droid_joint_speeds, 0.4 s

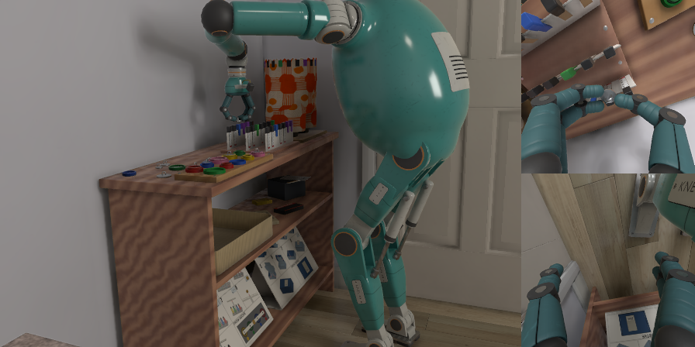R joints 12 6 -17 34 4 -23 -74, 108 -233 265, 0 1 -100, -3 100 1, 126, tips 0 -75 146, 12 74 147, -12 74 147. L joints 87 81 -74 125 -97 75 138, 414 252 823, 3 -1 -100, 30 95 0, 12, tips 0 17 129, 12 -13 130, -12 -12 131. Torso joints 419. Base. Camera -676 1562 995, 60 -78 -20, -80 -60 -3

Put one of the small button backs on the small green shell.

[-0.02, 0.01, 0.00, 0.07, -0.01, -0.04, 0.00, 0.00, 0.000, 0.000, 0.000, 0.000, 0.000, 0.000, 0.000, 0.000, 0.000, -0.23, 0.72, -0.11, 0.37, -0.02, -0.35, -0.47, 1.00, 0.000, 0.000, 0.000, 0.000, 0.000, 0.000, 0.000, 0.000, 0.000, -0.004, 0.000, 0.000, 0.000]
